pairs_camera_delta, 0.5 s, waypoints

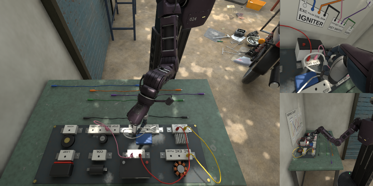R 0 144 527, 6 77 63, -72 48 -51, 1, tips 15 29 90, 19 48 92, 6 38 52, -9 37 46, -19 36 42. Base. Camera 636, 0 -56 -83

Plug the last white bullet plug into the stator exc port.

position x=+134 y=+59 z=-30 rotation rx=-11.5 ry=+20.1 rz=-2.4 grip=-1 thumb thumb_x=+4 thumb_y=+21 thumb_z=-14 index index_x=+1 index_y=-19 index_z=-14 middle middle_x=+0 middle_y=-1 middle_z=+1 ring ring_x=+0 ring_y=+0 ring_z=+0 little little_x=+0 little_y=+0 little_z=+0 | base forward=+0 left=+0 turn_left=+0.0
